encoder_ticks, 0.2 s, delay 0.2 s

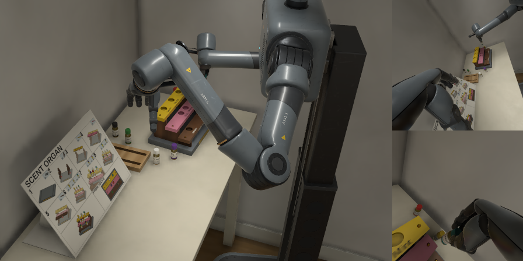R joints -25 22 -1 115 -15 -94 97, 315 -476 204, 0 0 -100, -10 -100 0, 13, tips 16 30 124, 24 58 125, 6 59 125, -13 41 58. L joints 7 59 22 127 101 -99 -28, 431 303 521, 1 0 -100, -36 93 -1, 96, tips 17 13 122, 29 -106 123, 6 -107 125, -18 -107 121. Torso joints 925. Base. Camera 256 1427 1308, 3 -80 -59, -100 -7 4
1762,2300,2037,3356,1872,978,3156,13,16,30,124,24,58,125,6,59,125,-13,41,58,2132,2716,2301,3496,3195,920,1727,96,17,13,122,29,-106,123,6,-107,125,-18,-107,121,925,0,0,2048

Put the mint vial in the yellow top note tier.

1890,2338,1959,3307,1888,995,3072,0,18,45,119,23,49,122,6,52,122,-13,41,57,2130,2716,2304,3498,3196,920,1728,96,17,13,122,29,-106,123,6,-107,125,-18,-107,121,924,0,0,2048
